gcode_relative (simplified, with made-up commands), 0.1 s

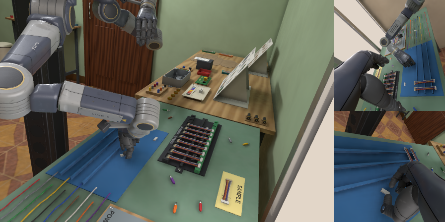R 332 -274 12, -1 2 -100, -52 85 2, 7, tips 18 31 106, 18 63 107, 6 43 74, -10 40 66, -22 39 60. L 289 25 318, 5 -25 -97, -18 95 -26, 96, tips 15 12 123, 21 -106 124, 4 -106 125, -13 -107 122, -28 -104 102. Base. Camera 494 -889 490, -7 90 -44, 98 13 12

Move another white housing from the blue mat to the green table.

T1 G91 G1 X-0.5 Y-0.1 Z-4.2 A0.0 B0.0 C0.0 S6.6
